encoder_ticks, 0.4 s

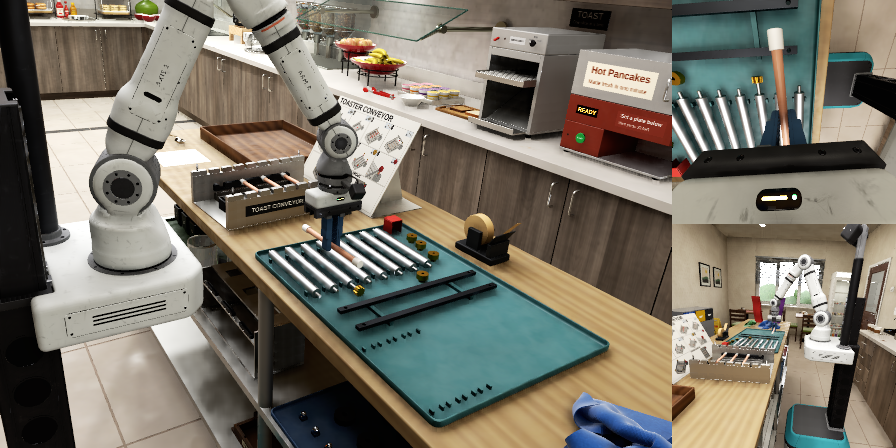R joints 19 18 129 0 32 68, 430 -132 124, 0 0 -100, -100 -6 0, 11. Torso joints 582. Base. Camera -152 -1054 635, 50 77 -39, 85 -52 6
2270,2258,3520,2043,2413,2818,11,582,0,0,2048

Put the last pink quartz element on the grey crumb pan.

2093,2229,3531,2053,2431,2978,9,582,0,0,2048
